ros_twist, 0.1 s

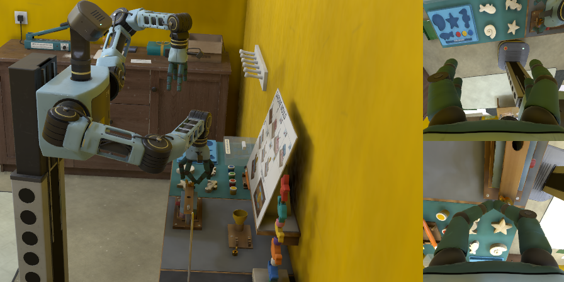R 430 95 89, 0 0 -100, -97 -23 0, 0, tips 18 -6 130, 19 6 130, -19 46 131, -19 -46 131. L 316 292 371, 0 0 -100, 0 -100 0, 112, tips 19 66 131, 19 -66 131, -19 -66 131, -19 66 131. Base. Camera 638 -1681 1011, -8 91 -40, 99 12 6

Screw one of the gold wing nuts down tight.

right_twist: {linear: {x: -0.054, y: -0.041, z: -0.004}, angular: {x: 0.00, y: 0.00, z: 0.00}}
right_gripper: {position: 0.000}
right_thumb: {thumb_x: 0.000, thumb_y: 0.000, thumb_z: 0.000}
right_index: {index_x: 0.000, index_y: -0.020, index_z: -0.007}
right_middle: {middle_x: 0.000, middle_y: 0.000, middle_z: 0.000}
right_ring: {ring_x: 0.000, ring_y: 0.000, ring_z: 0.000}
left_twist: {linear: {x: 0.000, y: 0.000, z: 0.000}, angular: {x: 0.00, y: 0.00, z: 0.00}}
left_gripper: {position: 0.112}
left_thumb: {thumb_x: 0.000, thumb_y: 0.000, thumb_z: 0.000}
left_index: {index_x: 0.000, index_y: 0.000, index_z: 0.000}
left_middle: {middle_x: 0.000, middle_y: 0.000, middle_z: 0.000}
left_ring: {ring_x: 0.000, ring_y: 0.000, ring_z: 0.000}
cmd_vel: {linear: {x: 0.000, y: 0.000}, angular: {z: 0.00}}
